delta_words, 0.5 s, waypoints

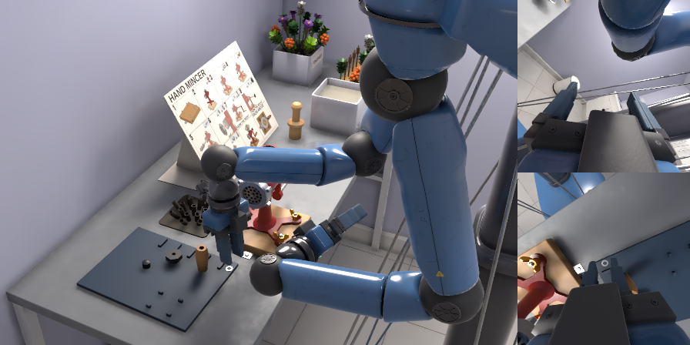R -46 842 944, 10 99 -9, -67 0 -74, 26. L 192 744 932, 72 0 70, 37 -85 -38, 94. Base. Camera 901, 1 55 83, 100 -1 0

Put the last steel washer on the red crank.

R down 39 L right 0 B500500500
